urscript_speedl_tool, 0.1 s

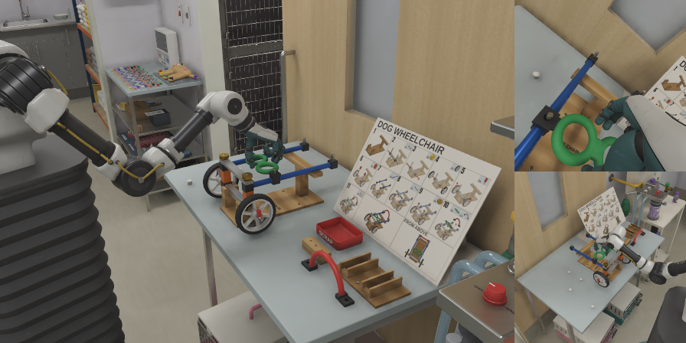R -9 580 1324, 0 100 0, 90 0 43, 58, tips 15 10 124, 23 82 125, 7 83 125, -10 41 63, -22 40 57. Base. Camera 734, -2 42 91, 100 5 0

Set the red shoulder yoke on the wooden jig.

speedl(in_tool([0.004, 0.000, -0.088, 0.00, 0.00, 0.00]), a=5)
rq_move(104)
set_thumb([0.000, 0.000, 0.000])
set_index([0.000, 0.000, 0.000])
set_middle([0.000, 0.000, 0.000])
set_ring([0.000, 0.000, 0.000])
set_little([0.000, 0.000, 0.000])
set_base([0.000, 0.000, 0.00])
